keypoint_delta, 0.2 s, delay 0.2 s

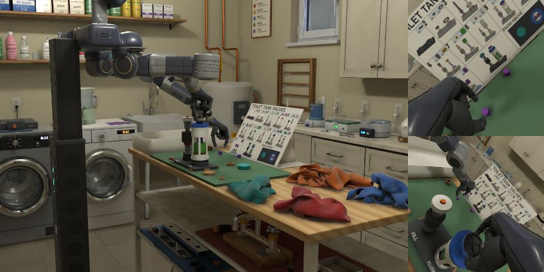R -19 213 1981, 0 100 0, 62 0 79, 30, tips 14 16 124, 15 77 125, 7 45 63, -10 42 56, -22 42 51. L 81 383 2280, 0 100 0, -96 0 -30, 21, tips 15 -21 124, 15 -72 125, 6 -43 74, -10 -40 66, -22 -39 60. Base. Camera 451, 0 15 99, 100 0 0

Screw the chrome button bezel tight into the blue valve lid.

R501501501495499537502499463t501512499i502488499m500500500r500500500l500500500 L500500500t500500500i500500500m500500500r500500500l500500500 B500500500
